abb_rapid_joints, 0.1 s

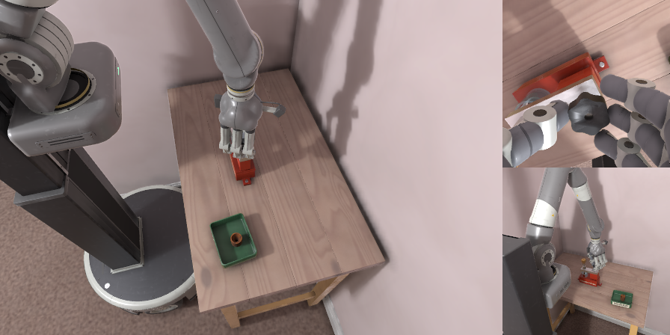R joints 10 25 -5 131 -2 28 92, 443 -100 166, 0 0 -100, -49 -87 0, 33, tips 0 -27 176, 30 21 177, 0 30 179, -30 20 177. Torso joints 866. Camera 342 -594 798, 14 54 -83, 97 -25 0
MoveAbsJ [10.0,25.2,-5.1,130.8,-1.6,28.1,92.2], vmax, fine, tool0;
g_MoveTo 33.4;
Set_thumb [0.0,-27.0,175.6];
Set_index [30.3,20.9,176.8];
Set_middle [0.0,29.7,178.6];
Set_ring [-30.3,19.9,176.8];
Set_torso [865.9];

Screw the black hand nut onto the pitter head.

MoveAbsJ [10.0,25.6,-5.1,130.7,-1.4,27.8,92.3], vmax, fine, tool0;
g_MoveTo 18.5;
Set_thumb [0.0,-19.0,173.1];
Set_index [30.3,21.2,177.0];
Set_middle [0.0,18.8,175.6];
Set_ring [-30.3,20.3,177.0];
